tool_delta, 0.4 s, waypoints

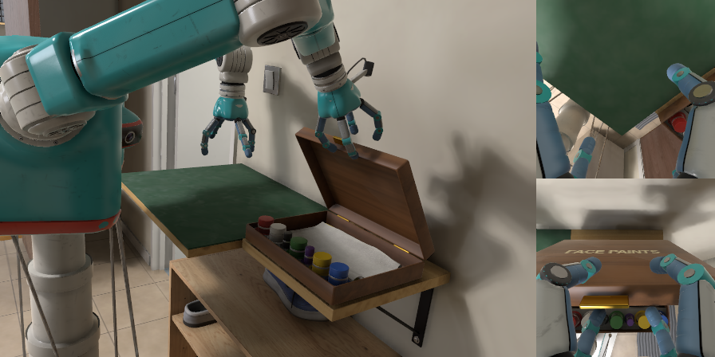R 178 169 862, 47 84 28, -12 37 -92, 70, tips 0 -42 123, 42 0 123, 0 42 123, -42 0 123. L -75 256 1080, 0 100 1, 85 0 53, 110, tips 0 62 123, 96 0 108, 0 -61 123, -96 0 109. Base. Camera 427, 2 29 96, 100 -8 0

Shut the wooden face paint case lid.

R440558508512511499501t500500499i501500500m500500500r500500500 L500500499500500500501t500500500i500500500m500499500r500500500 B500500500
